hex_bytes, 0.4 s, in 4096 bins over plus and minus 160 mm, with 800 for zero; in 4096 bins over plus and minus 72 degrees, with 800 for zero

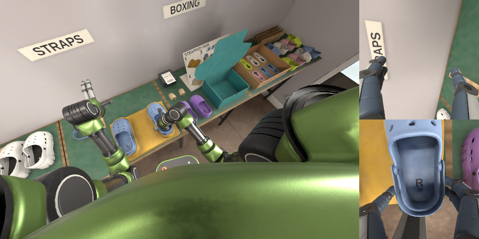R -97 721 274, -12 97 21, 87 0 49, 93, tips 0 -55 145, 12 56 147, -12 55 147. L -434 521 365, -41 32 85, 13 95 -29, 126, tips 0 75 145, 12 -74 147, -12 -74 147. Base. Camera 1620, 0 92 40, 100 0 0

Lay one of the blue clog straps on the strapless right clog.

8008008008008008002C88007667FD8008807FE8008877FD800800800800800800000800800800800800800800800800800800800
